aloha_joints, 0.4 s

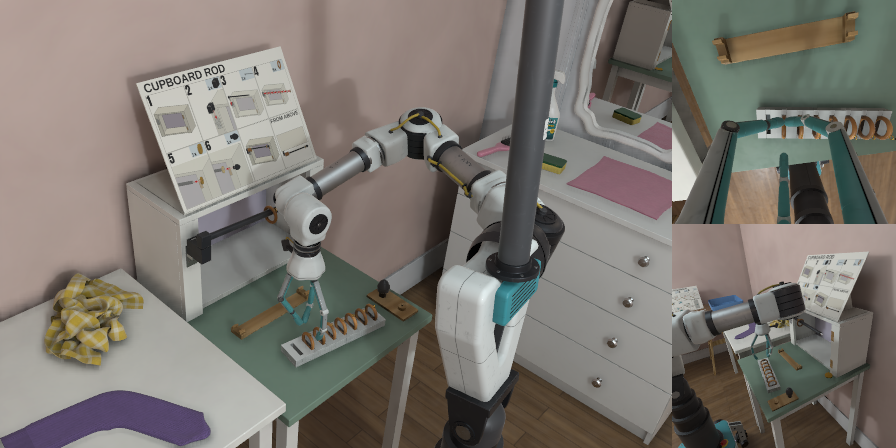R joints 107 27 -109 104 -85 74 31, 464 -10 76, 0 0 -100, -71 -71 0, 36, tips 0 -6 199, 6 4 200, -52 30 200. Torso joints 266. Base. Camera -282 939 1133, 49 -68 -54, -79 -61 7
[1.861, 0.463, -1.908, 1.822, -1.481, 1.288, 0.532, 0.21, 0.000, -0.006, 0.199, 0.006, 0.004, 0.200, -0.052, 0.030, 0.200, 0.266, 0.000, 0.000, 0.000]

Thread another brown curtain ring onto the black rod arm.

[1.813, 0.453, -1.932, 1.800, -1.528, 1.253, 0.532, 0.21, 0.000, -0.006, 0.199, 0.006, 0.004, 0.199, -0.052, 0.031, 0.200, 0.266, 0.000, 0.000, 0.000]
